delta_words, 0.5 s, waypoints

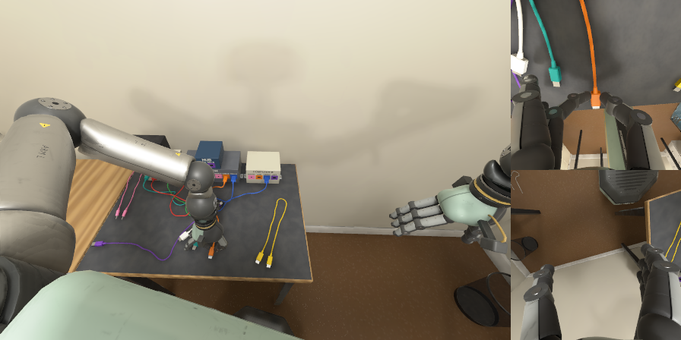R 413 431 195, 0 100 0, -97 0 26, 126, tips 0 -75 145, 23 74 147, 0 74 147, -23 74 147. L -146 658 237, -3 99 -13, 97 0 -23, 11, tips 0 15 144, 23 -89 140, 0 -14 146, -23 -83 143. Base. Camera 706, 0 75 67, 100 0 0

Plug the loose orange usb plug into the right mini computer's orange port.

R right 1 tipaway 0i500500500m500500500r500500500 L right 66 up 34 away 51 ccw 45 tipright 1 close 11t500486494i500500500m500520491r500504501 B500500500
